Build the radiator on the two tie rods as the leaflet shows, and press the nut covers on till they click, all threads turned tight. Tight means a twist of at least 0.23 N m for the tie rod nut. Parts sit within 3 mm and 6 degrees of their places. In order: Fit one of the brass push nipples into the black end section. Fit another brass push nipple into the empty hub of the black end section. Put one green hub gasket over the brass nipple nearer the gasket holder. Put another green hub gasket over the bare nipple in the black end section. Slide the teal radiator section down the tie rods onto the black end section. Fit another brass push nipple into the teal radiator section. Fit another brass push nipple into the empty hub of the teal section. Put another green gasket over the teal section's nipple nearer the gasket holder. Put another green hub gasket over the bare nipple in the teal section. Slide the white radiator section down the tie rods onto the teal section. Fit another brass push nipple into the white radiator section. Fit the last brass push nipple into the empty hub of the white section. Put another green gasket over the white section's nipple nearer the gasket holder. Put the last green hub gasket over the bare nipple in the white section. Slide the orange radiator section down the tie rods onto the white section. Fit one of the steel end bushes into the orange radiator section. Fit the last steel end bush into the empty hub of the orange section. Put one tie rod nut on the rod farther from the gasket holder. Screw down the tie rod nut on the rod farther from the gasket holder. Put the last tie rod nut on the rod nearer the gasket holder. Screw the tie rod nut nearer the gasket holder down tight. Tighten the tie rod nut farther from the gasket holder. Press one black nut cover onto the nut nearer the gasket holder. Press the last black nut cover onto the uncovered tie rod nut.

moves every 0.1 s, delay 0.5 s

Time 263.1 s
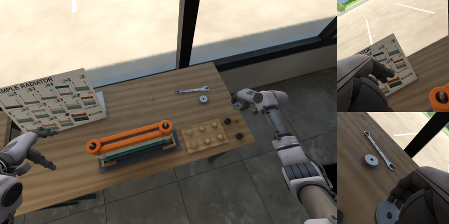C564 R588693356501600500443500582039t515516624i523570625m505569625r488541558l473538553e600634257 L401634280519598506530500405096t515512623i526395624m505394625r484394622l460398603e400635187 E483564

R461461501499491501500
R462461501500492500500
R462461501500492500500
R461460501500492500500
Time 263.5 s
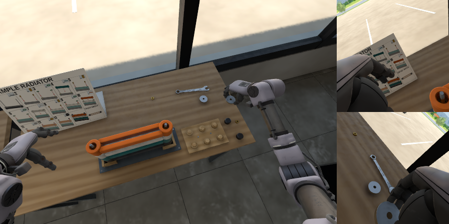C564 R574678356501600501435500576039t515516624i523570625m505569625r488542556l473539552e598635258 L401634280519598506530500405096t515512623i526395624m505394625r484394622l460398603e400635187 E483564

R463462502499492500500
R467467501499493500500
R474474501500494500500
R485485500
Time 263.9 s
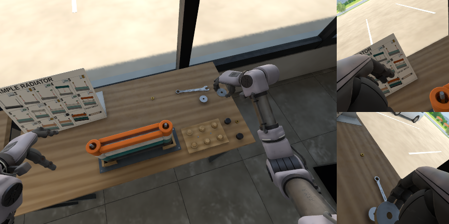C564 R556660356500600500426500567039t515516624i523570625m505569625r488543555l472540551e586636266 L401634280519598506530500405096t515512623i526395624m505394625r484394622l460398603e400635187 E483564

hold
R500500500
hold
B500501501
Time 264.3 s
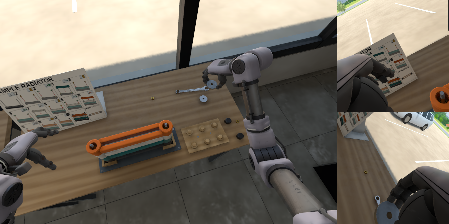C564 R543647357501600500420500560039t515516624i523570625m505569625r488543555l472540551e576635272 L401634280519598506530500405096t515512623i526395624m505394625r484394622l460398603e400635187 E483564

B497504508
B491510520
B484517536
B478523549
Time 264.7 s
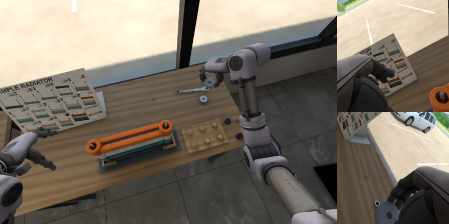C564 R541645357501600500419500558039t515516624i523570625m505569625r488543555l472540551e572634275 L401634280519598506530500405096t515512623i526395624m505394625r484394622l460398603e400635187 E483564

B473527561
B469531569
B466534575
B466535577
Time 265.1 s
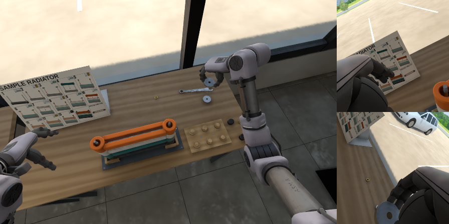C564 R541644357501600500419500558039t515516624i523570625m505569625r488543555l472540551e574634275 L401634280519598506530500405096t515512623i526395624m505394625r484394622l460398603e400635190 E483564

B467534575
B469531570
B472528562
B477523552
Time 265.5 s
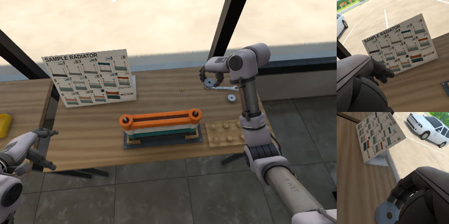C564 R541645357501600500419500558039t515516624i523570625m505569625r488543555l472540551e576634275 L401634280519598506530500405096t515512623i526395624m505394625r484394622l460398603e401635192 E483564

B484517537
B490511524
hold
hold
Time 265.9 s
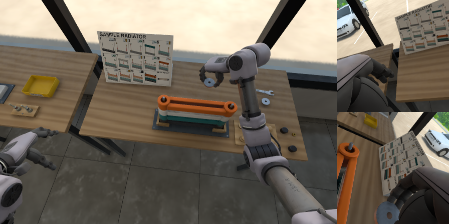C564 R541645357501600500419500558039t515516624i523570625m505569625r488543555l472540551e575634275 L401634280519598506530500405096t515512623i526395624m505394625r484394622l460398603e401635192 E483564

hold
hold
hold
hold
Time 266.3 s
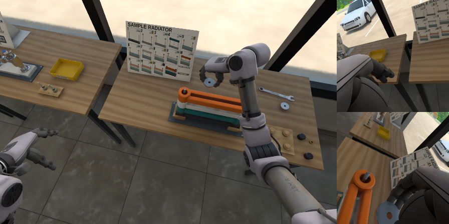C564 R541645357501600500419500558039t515516624i523570625m505569625r488543555l472540551e572634275 L401634280519598506530500405096t515512623i526395624m505394625r484394622l460398603e400635187 E483564

hold
R484500501500496500500
R468500502500493500500
R459499503500491500500
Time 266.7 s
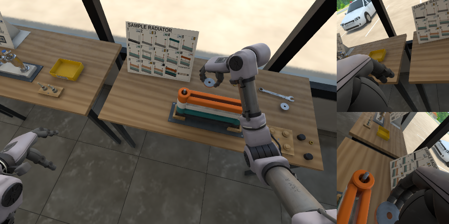C564 R541645357500600500419500558039t515516624i523570625m505569625r488543555l472540551e572634275 L401634280519598506530500405096t515512623i526395624m505394625r484394622l460398603e400635187 E483564

R464499502500492500500
R479499501500495500500
hold
hold
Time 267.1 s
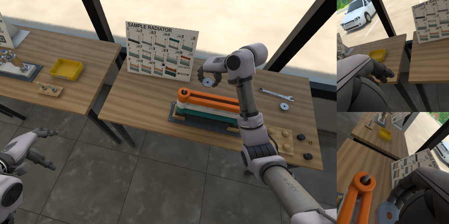C564 R537645357500600500417500555039t515516624i523570625m505569625r488543555l472540551e570634275 L401634280519598506530500405096t515512623i526395624m505394625r484394622l460398603e400635187 E483564

R500500500
R498500499
R488500494
R479500489500500499500
